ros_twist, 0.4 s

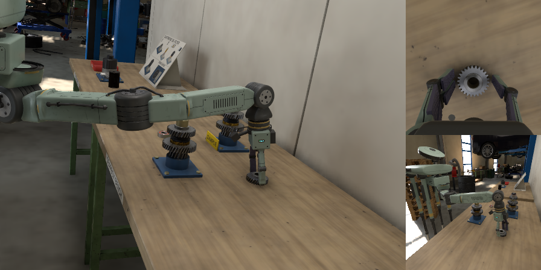R 933 -118 25, 19 -3 -98, -17 -99 -1, 78. Base. Camera 458 -1205 496, 24 92 -30, 97 -21 14

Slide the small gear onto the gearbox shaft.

twist: {linear: {x: 0.002, y: 0.000, z: -0.007}, angular: {x: -0.01, y: 0.00, z: 0.00}}
gripper: {position: 0.054}
cmd_vel: {linear: {x: 0.000, y: 0.000}, angular: {z: 0.000}}
